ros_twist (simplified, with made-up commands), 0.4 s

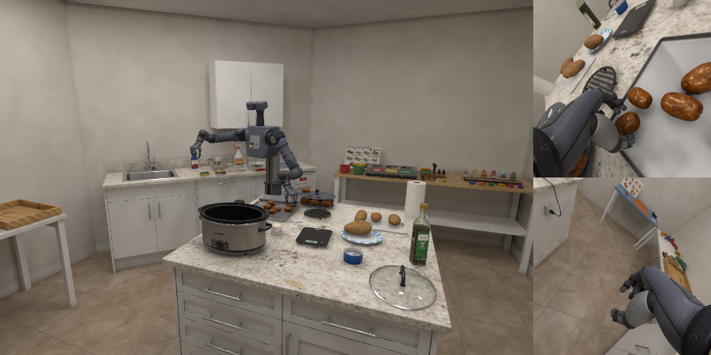R 520 -291 288, 0 -1 -100, 97 26 0, 22, tips 15 21 124, 15 73 126, 7 43 74, -10 40 66, -21 39 59. L 361 626 36, 0 -1 -100, -12 -99 1, 49, tips 15 -15 124, 24 -79 125, 7 -79 125, -10 -40 66, -22 -39 60. Base. Camera 1956 1990 715, -69 -69 -22, -71 71 0

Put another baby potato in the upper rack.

right_twist: {linear: {x: 0.000, y: 0.000, z: 0.000}, angular: {x: 0.00, y: 0.00, z: 0.00}}
right_gripper: {position: 0.022}
right_thumb: {thumb_x: 0.000, thumb_y: 0.000, thumb_z: 0.000}
right_index: {index_x: 0.000, index_y: 0.000, index_z: 0.000}
right_middle: {middle_x: 0.000, middle_y: 0.000, middle_z: 0.000}
right_ring: {ring_x: 0.000, ring_y: 0.000, ring_z: 0.000}
right_little: {little_x: 0.000, little_y: 0.000, little_z: 0.000}
left_twist: {linear: {x: -0.001, y: -0.001, z: -0.022}, angular: {x: 0.00, y: 0.00, z: 0.00}}
left_gripper: {position: 0.045}
left_thumb: {thumb_x: 0.000, thumb_y: -0.010, thumb_z: 0.000}
left_index: {index_x: 0.000, index_y: 0.008, index_z: 0.000}
left_middle: {middle_x: 0.000, middle_y: 0.013, middle_z: 0.000}
left_ring: {ring_x: 0.000, ring_y: 0.000, ring_z: 0.000}
left_little: {little_x: 0.000, little_y: 0.000, little_z: 0.000}
cmd_vel: {linear: {x: 0.000, y: 0.000}, angular: {z: 0.000}}
